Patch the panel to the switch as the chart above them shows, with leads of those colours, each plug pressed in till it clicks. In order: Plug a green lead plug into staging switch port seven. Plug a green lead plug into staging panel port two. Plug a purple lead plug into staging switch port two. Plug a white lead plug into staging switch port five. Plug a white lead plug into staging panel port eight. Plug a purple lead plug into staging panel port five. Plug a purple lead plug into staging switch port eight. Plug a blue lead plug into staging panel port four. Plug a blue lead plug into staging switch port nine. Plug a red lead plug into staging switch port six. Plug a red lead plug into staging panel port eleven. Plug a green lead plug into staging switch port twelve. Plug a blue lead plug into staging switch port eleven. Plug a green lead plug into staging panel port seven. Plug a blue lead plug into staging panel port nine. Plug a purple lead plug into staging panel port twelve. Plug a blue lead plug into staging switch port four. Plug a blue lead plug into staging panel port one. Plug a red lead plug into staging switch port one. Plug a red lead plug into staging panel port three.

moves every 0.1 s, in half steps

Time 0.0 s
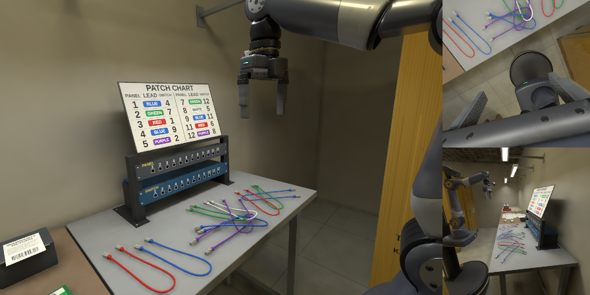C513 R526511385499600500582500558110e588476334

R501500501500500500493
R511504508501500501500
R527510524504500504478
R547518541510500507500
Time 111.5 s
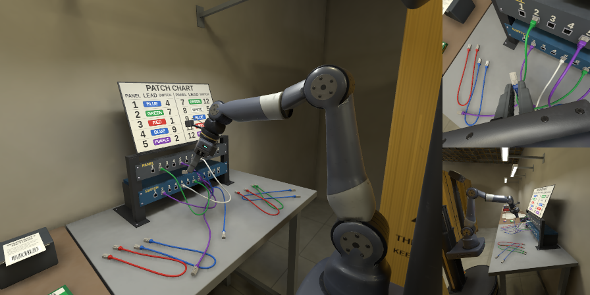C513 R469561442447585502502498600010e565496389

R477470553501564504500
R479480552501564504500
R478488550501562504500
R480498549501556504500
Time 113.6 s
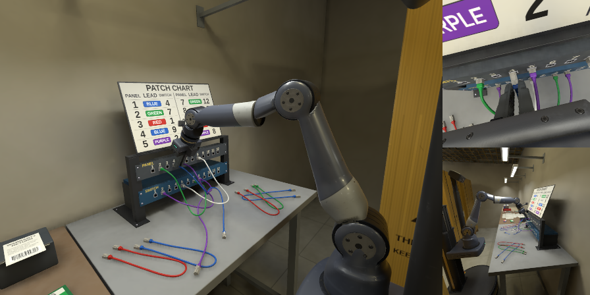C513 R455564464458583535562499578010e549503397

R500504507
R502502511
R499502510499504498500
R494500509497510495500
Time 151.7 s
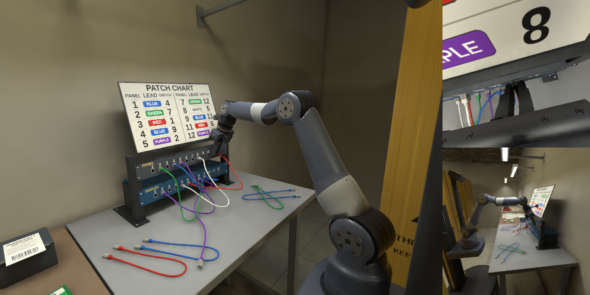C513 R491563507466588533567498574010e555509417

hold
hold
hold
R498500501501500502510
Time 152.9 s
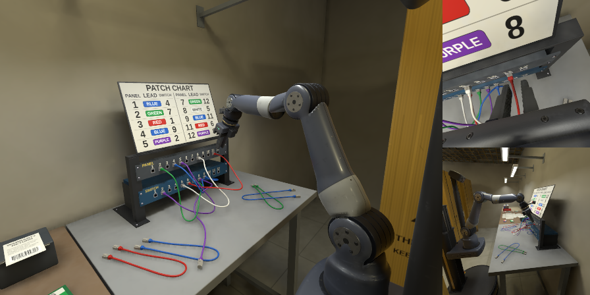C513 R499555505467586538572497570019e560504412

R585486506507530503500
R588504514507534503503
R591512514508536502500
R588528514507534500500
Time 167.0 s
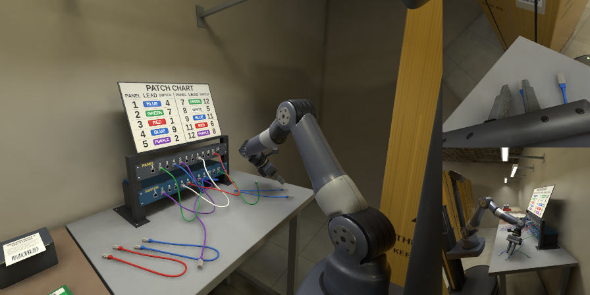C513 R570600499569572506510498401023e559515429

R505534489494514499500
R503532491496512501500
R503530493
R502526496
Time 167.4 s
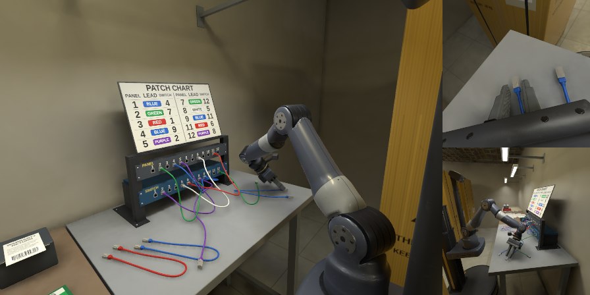C513 R571607498569572499504496400023e558520433

R501516497
hold
hold
R502502499500500500478
hold
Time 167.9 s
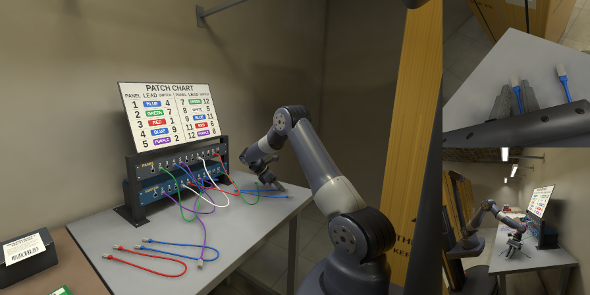C513 R571608498570572500504496400017e557520434

hold
hold
hold
hold
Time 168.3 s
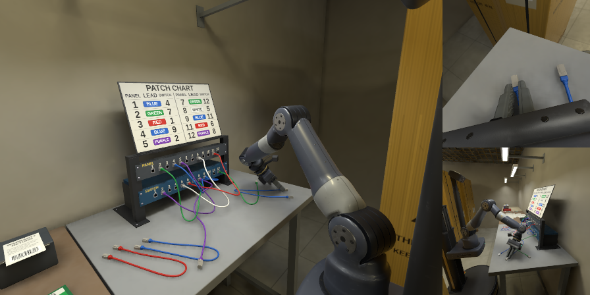C513 R571608498570572500504496400011e557520434

hold
hold
R496480498500490500500
R492456498503478501500
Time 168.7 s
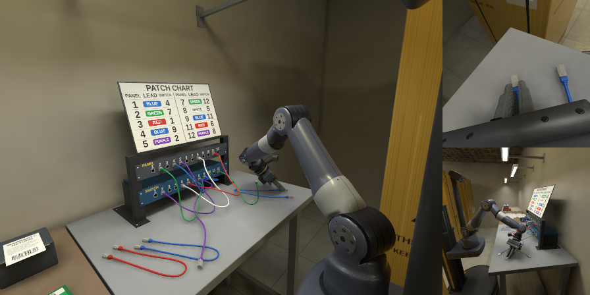C513 R570607498570572502507496400011e557519433

R485434503504466502500
R479426504504454502500
R471436507504444502500
R465454509503440501500
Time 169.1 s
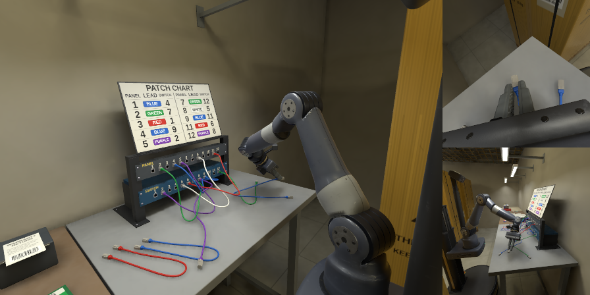C513 R565593499564572527539499408011e560508419

R462464508500440500500
R459468507500438500500
R461468509501438502500
R459468507500438500500
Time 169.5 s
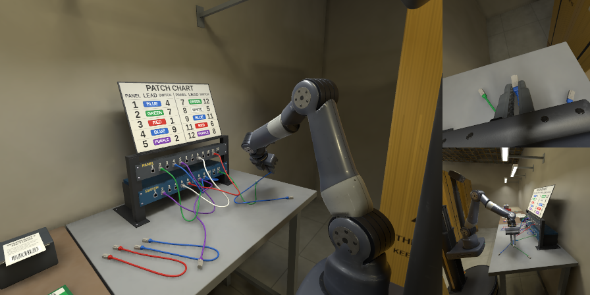C513 R557586501545572553577500436011e565501407

R457472504498440501500
R454476504498440501500
R451480501501440502500
R444486499501440502500
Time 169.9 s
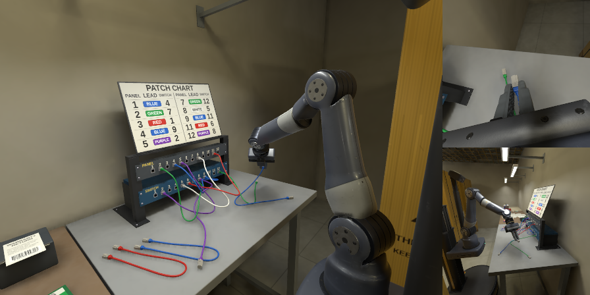C513 R546580502516572568597500477011e570497398

R440490496498438501500
R439492495498438501500
R443492494500442500500
R450492492500448500500
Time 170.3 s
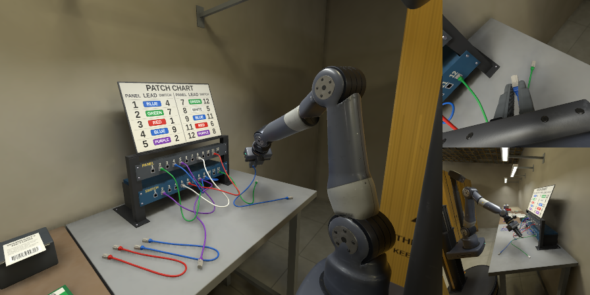C513 R533579501485572568598500522011e573496395

R441494494500446500500
R426498496500444500500
R416506500500448500500
R411514503500456500500
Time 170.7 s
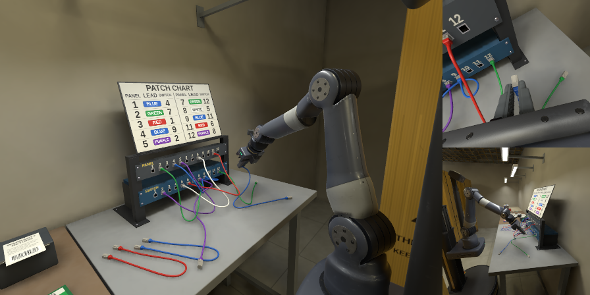C513 R518578501460572557581500558011e571497400

R417520502501462502500
R435524500503470505500
R450530497504474507500
R462534496507478507500
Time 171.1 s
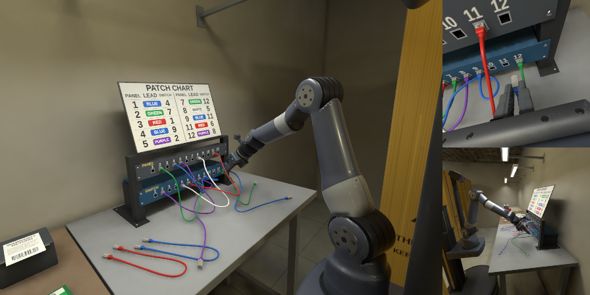C513 R502584501446570547565500576011e566501408

R466530503507484507500
R467522512506488506500
R477512513
R491504504501498502500
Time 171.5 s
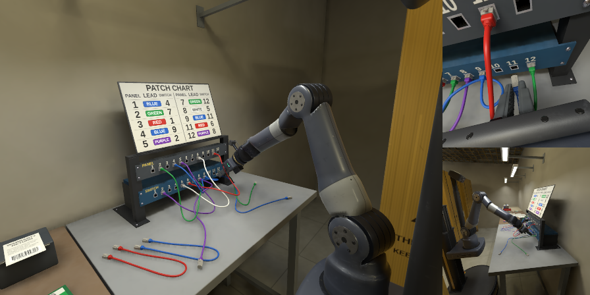C513 R496589503439566544558499582011e563505414

hold
hold
hold
hold
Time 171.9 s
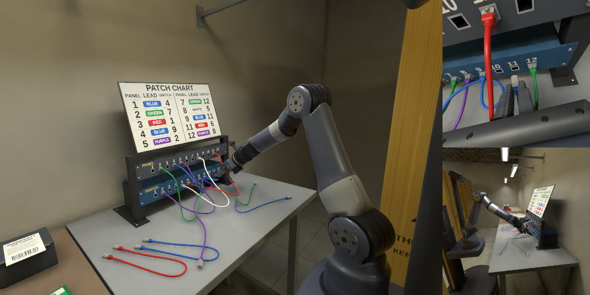C513 R495589503439565544558499582011e563505414

R499496503
R494492506500502500500
R491492508
R490494507
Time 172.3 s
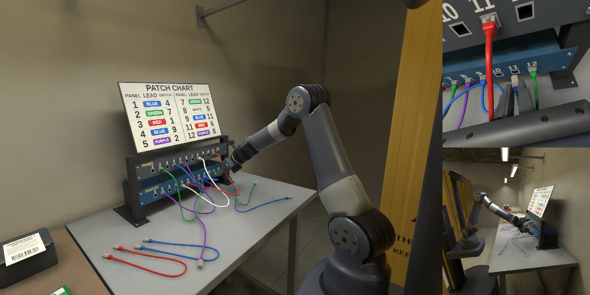C513 R494588504439565545559499581011e562505415

R490496507
R493500507
R498506504
R501508502
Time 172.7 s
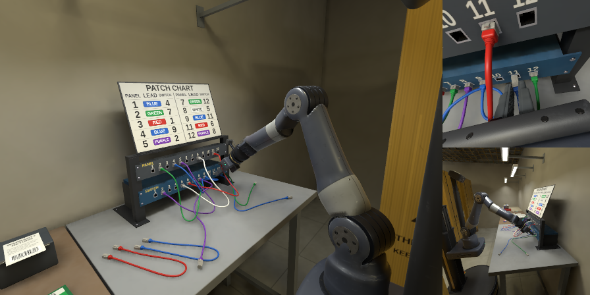C513 R492588505439565545558499581011e561506416

R505506504
R505500508500502500500
R502498506498504497500
R495494503496508493500
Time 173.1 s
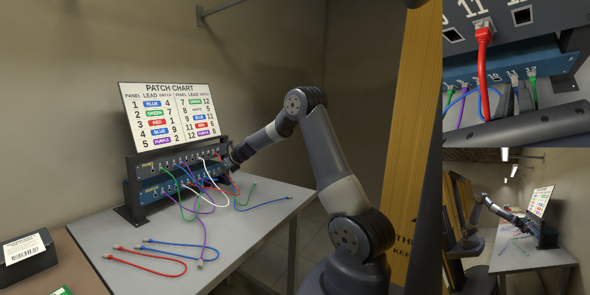C513 R493589506440566544559500581011e561507417

R492494503492512491500
R492494503492514491500
R492494503
hold
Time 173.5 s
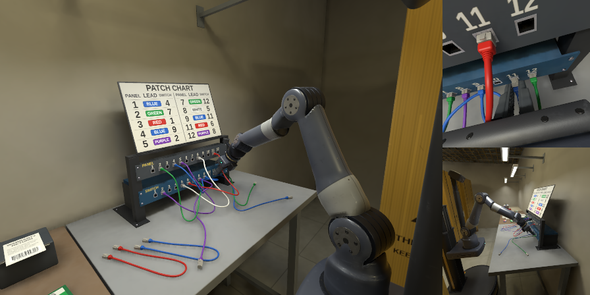C513 R492588506448572545565500576011e559507416

hold
R495496503
R493496507
R486496512
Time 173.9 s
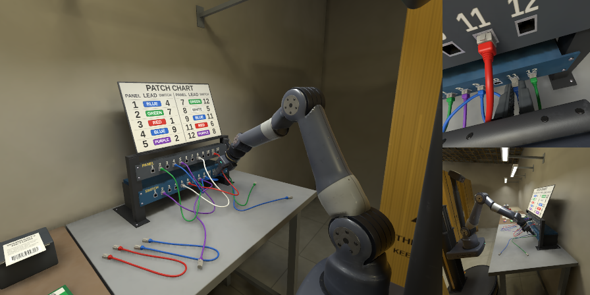C513 R491588507448572545565500576011e559507416

R482496517
R480496518
R479496519
R480496518
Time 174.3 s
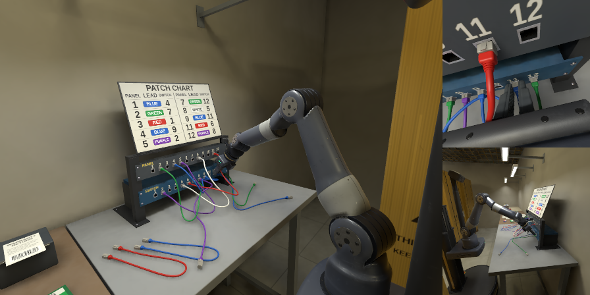C513 R490588508448573545565500576011e558508417

R484496513
R492496505
R498496501
R500496500
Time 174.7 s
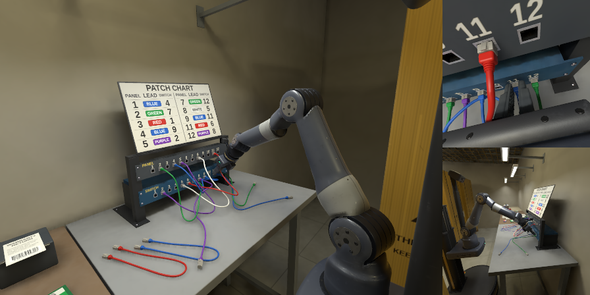C513 R490588508447572546565500576011e558508417

R499496498500500500500
hold
hold
R498496501500500500510
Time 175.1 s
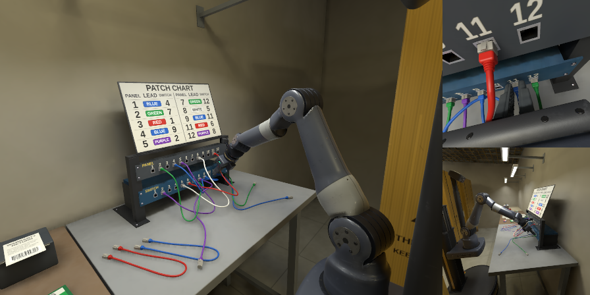C513 R490588508448572546566500575011e558507417

R498496501500500500509
hold
hold
R502496499
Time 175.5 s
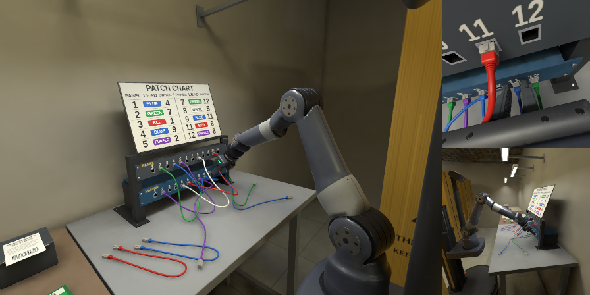C513 R490588508447572546566500576020e558507417

R511484491
R523466480
R532444472
R532426472
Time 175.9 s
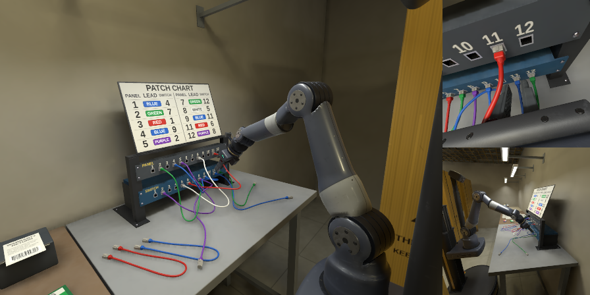C513 R495579504447572546566500575020e562503411

R527416475
R522414483499502498500
R529418493498512497500
R541428504495524496500
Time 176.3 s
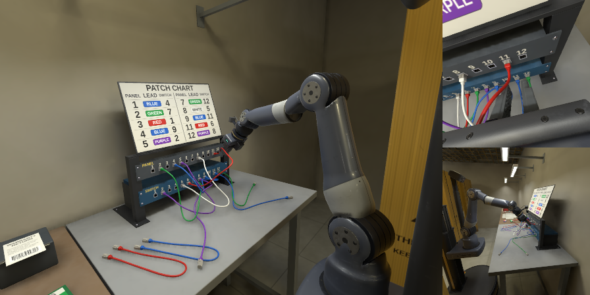C513 R501562501452573548570499571020e568499402

R554452517492542496500
R563476530491556494503
R565494534488560493500
R567508533488562493500
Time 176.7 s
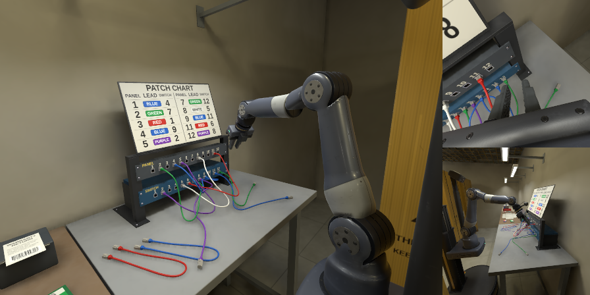C513 R515557507477579557593500538023e568498401

R569528532488564496500
R567548530487562499500
R563570526487556499500
R555588521487552499500
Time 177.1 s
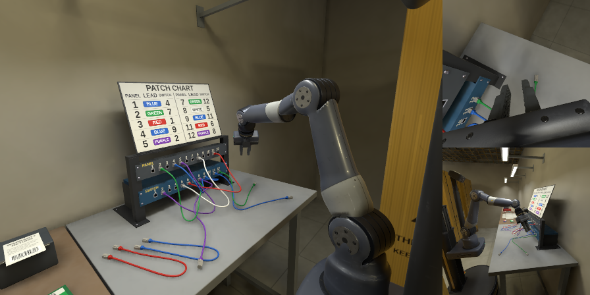C513 R528569513503585553600500494023e565502408

R548596519491546501500
R543598515492540503500
R535588510494532502500
R527578508494526502500
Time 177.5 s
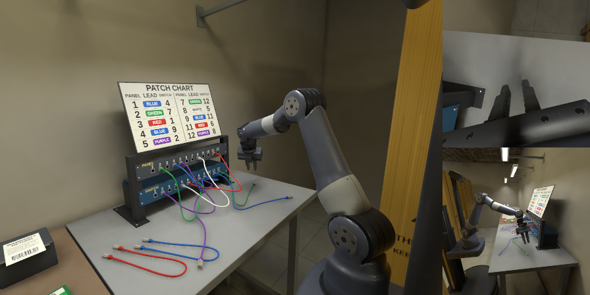C513 R537590517516588545594500466023e561508419

R515562505497514502500
R506546501500506500500
R503526498
R501508497
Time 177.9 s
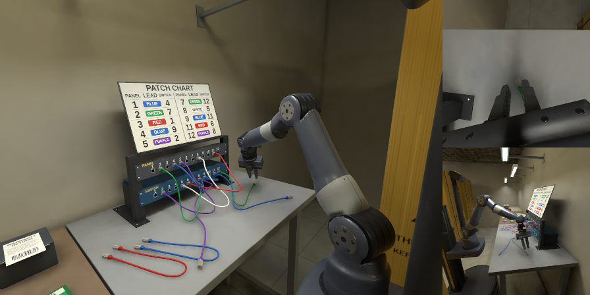C513 R538599518518588543592500461023e560511423

hold
hold
hold
R503506498503498505500
R505514497507498510500
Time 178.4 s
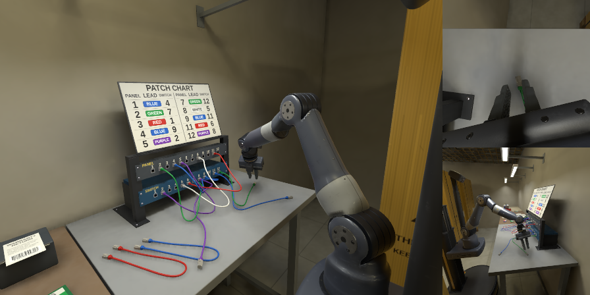C513 R538600517516588545592503462023e560511423

R506520494509500513500
R506524494510500515500
R504526495508500512500
R501524497504500507500
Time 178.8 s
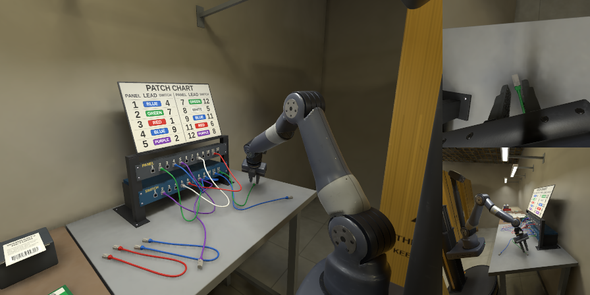C513 R539605517508586550592513462023e562509422

R499524498
R499520498
R499512498
hold
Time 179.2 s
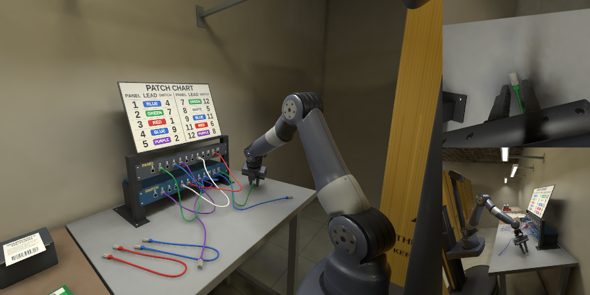C513 R539608517508586551592514462023e562510423

R500504500498500501477
hold
hold
hold
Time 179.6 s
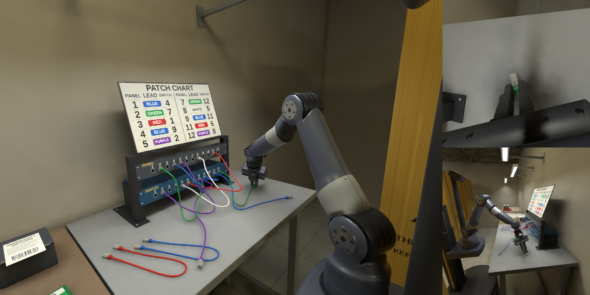C513 R539608517508586550592514462011e562511424

hold
hold
hold
hold
R497480499
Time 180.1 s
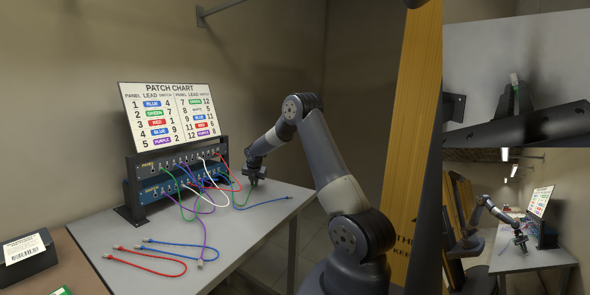C513 R539608516508586550592514462011e562511424

R497456499500498500500
R495430496500496500500
R490414492500494500500
R482404488502488499500
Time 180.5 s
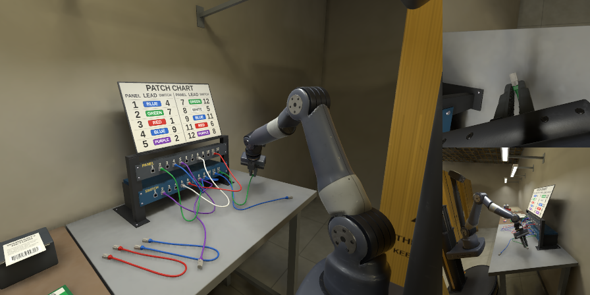C513 R537592515506586551593514466011e564506418

R477400484501484497500
R476402482499484498500
R472400480499482498500
R464406474501478497500
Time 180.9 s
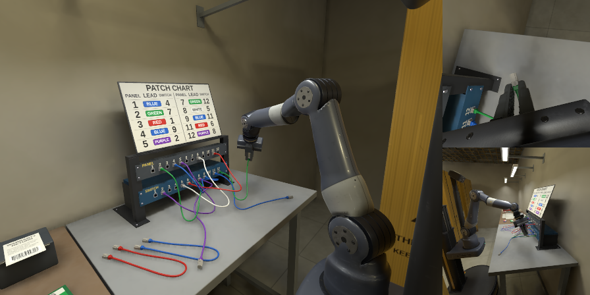C513 R531571511500586551597512479011e566501409

R453416469501472497500
R439430459501462497500
R428446449499454496500
R419464443501450494500
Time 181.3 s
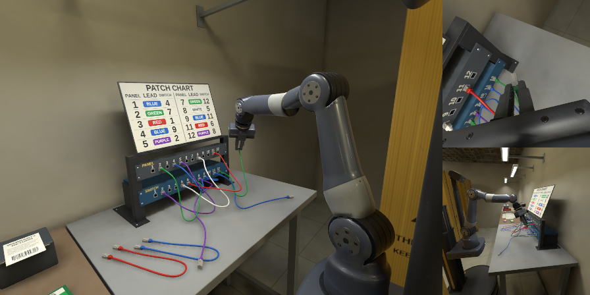C513 R517557501488586550599509510011e567499401

R416482441502448496500
R413494437502446496500
R415500436502444496500
R415500436504444495500
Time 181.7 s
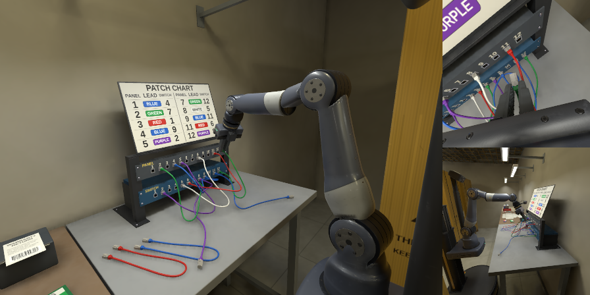C513 R497556487471586543587504550011e566497397

R415500436505446497500
R422506443503452498500
R431510457502458499500
R444520477502470499500
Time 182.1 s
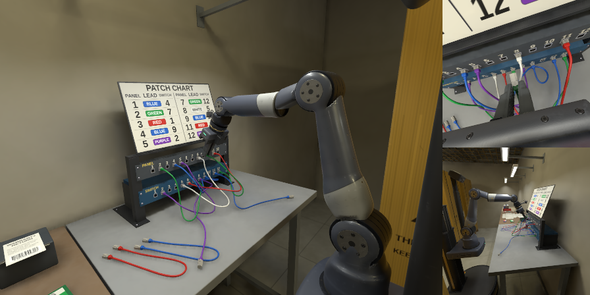C513 R481557476460585534565501576011e562498396

R462530496502484499500
R474534508
R483530514500498500500
R492516510
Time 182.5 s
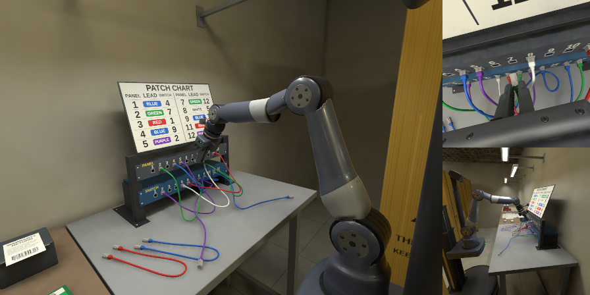C513 R475565478459585532561500579011e557501400

hold
hold
hold
R497498507501500504500
R490496514502500506500
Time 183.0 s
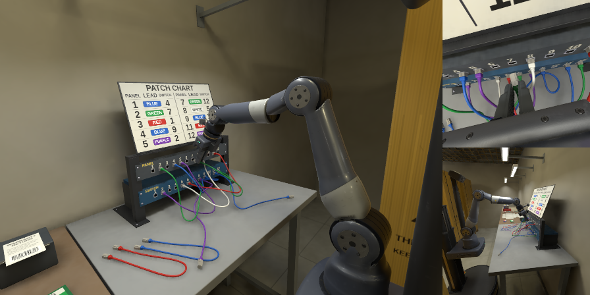C513 R474564479458585532561500579011e557501401

R488494515502502503500
R490494511
R491496508
R494498506
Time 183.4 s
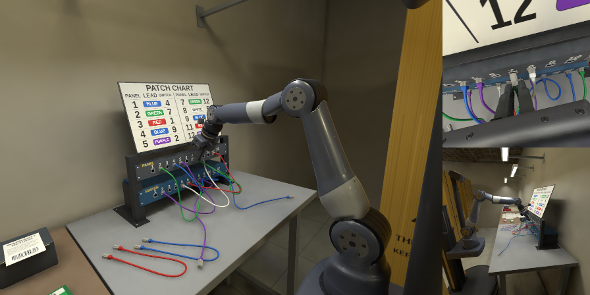C513 R472564482457584533562501579011e555502403

R497504502
R499506503
R502504506
R503502508
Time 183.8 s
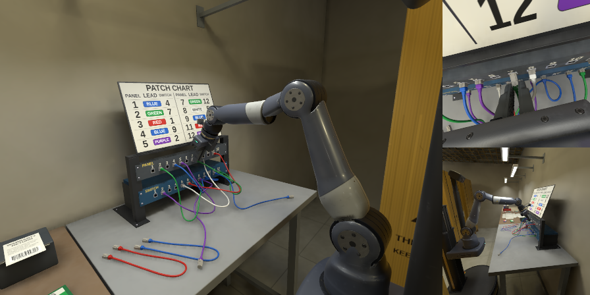C513 R471564482457584533561501579011e554503403

R500500507499504498500
R498496504497508495500
R493496507493512493500
R489496509492514491500
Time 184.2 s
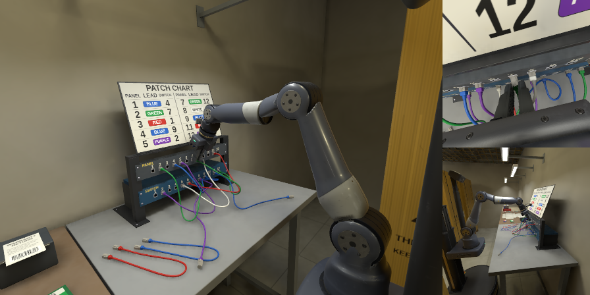C513 R470564483461586532565501576011e552504405

R486496512
R485498514
R485498517501500502500
R485498517
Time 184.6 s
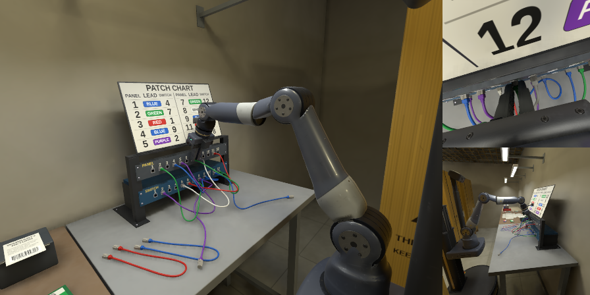C513 R469564484466589530568501573011e548507408

hold
hold
R494498509
R501498502
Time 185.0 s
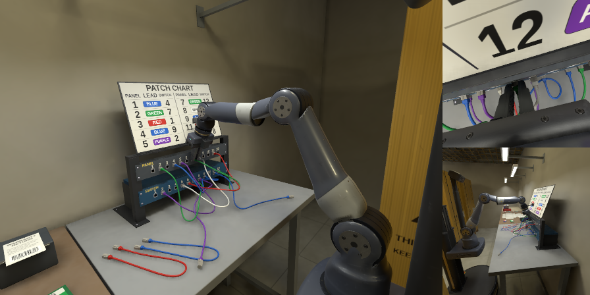C513 R469564484466589530568501573011e548507408

hold
R501498502
hold
hold
R501498502501500502510
